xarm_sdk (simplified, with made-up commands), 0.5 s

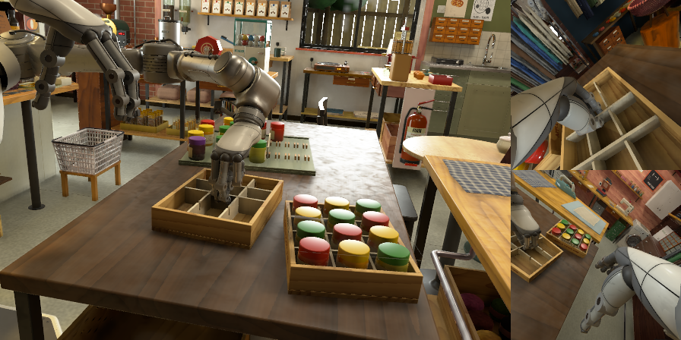R 616 -293 253, 0 0 -100, 100 0 0, 104, tips 9 -10 133, 25 112 135, 6 113 135, -11 113 131. L 736 -23 40, 0 -9 -100, 13 99 -9, 0, tips 17 -42 134, 25 -58 135, 7 -58 134, -12 -47 60. Base. Camera 938 -800 365, -17 93 -32, 98 20 6
right.set_servo_cartesian([616.3, -292.8, 253.0, -179.9, -0.1, 90.0])
right.set_gripper_position(850)
right.move_thumb(8.8, -10.0, 133.1)
right.move_index(24.9, 112.3, 134.9)
right.move_middle(6.5, 112.7, 135.3)
right.move_ring(-11.4, 113.1, 131.3)
left.set_servo_cartesian([736.2, -22.8, 39.5, -174.6, 0.8, 172.6])
left.set_gripper_position(0)
left.move_thumb(17.1, -41.9, 134.3)
left.move_index(25.5, -58.4, 135.1)
left.move_middle(7.2, -58.0, 134.3)
left.move_ring(-11.5, -46.8, 60.2)
base.move(0.0, 0.0, 0.0)

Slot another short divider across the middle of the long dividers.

right.set_servo_cartesian([616.5, -292.9, 252.9, -179.9, -0.1, 90.0])
right.move_thumb(8.8, -9.9, 133.1)
right.move_index(24.9, 112.2, 134.9)
right.move_ring(-11.4, 113.0, 131.4)
left.set_servo_cartesian([736.6, -22.8, 38.2, -174.6, 0.7, 172.5])
left.set_gripper_position(70)
left.move_thumb(16.9, -37.9, 134.4)
left.move_index(25.7, -62.6, 135.2)
left.move_middle(6.3, -62.7, 134.4)
left.move_ring(-11.1, -46.3, 60.1)
